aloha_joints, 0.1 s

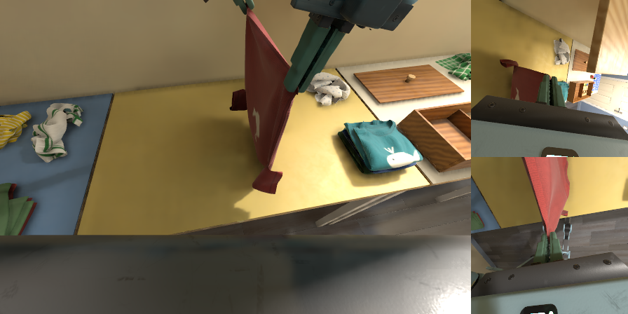R joints 136 32 -70 109 -62 99 76, 394 -80 377, -4 21 -98, 17 -96 -22, 4. L joints 137 17 -89 72 -80 61 68, 652 -22 375, 42 -50 -76, 5 -82 57, 3. Torso joints 389. Base. Head 0 58. Camera 190 0 517, 53 0 -85, 0 -100 0
[2.388, 0.288, -1.553, 1.255, -1.397, 1.063, 1.194, 0.03, 2.367, 0.554, -1.229, 1.907, -1.081, 1.725, 1.320, 0.04, 0.389, 0.000, 0.000, 0.000, 0.000, 1.012]

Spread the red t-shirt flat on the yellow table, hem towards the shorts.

[2.396, 0.314, -1.572, 1.263, -1.391, 1.125, 1.171, 0.05, 2.348, 0.504, -1.242, 1.909, -1.112, 1.677, 1.355, 0.05, 0.389, 0.000, 0.000, 0.000, 0.000, 1.011]
